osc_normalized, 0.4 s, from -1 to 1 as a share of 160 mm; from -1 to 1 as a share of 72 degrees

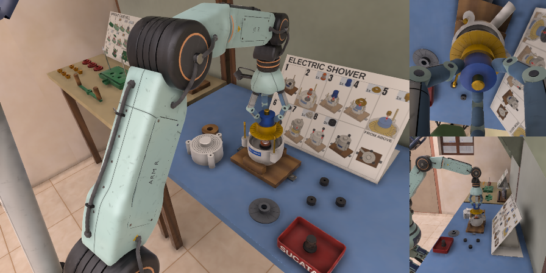R 530 19 196, 0 0 -100, 91 -41 0, 43, tips 0 -29 146, 25 15 146, -26 15 146. Camera -94 -310 658, 58 55 -60, 62 -77 -11

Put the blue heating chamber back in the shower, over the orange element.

[-0.001, 0.003, -0.181, 0.000, 0.000, 0.000, 0.61, 0.000, 0.000, 0.000, 0.000, 0.000, 0.000, 0.000, 0.000, 0.000]
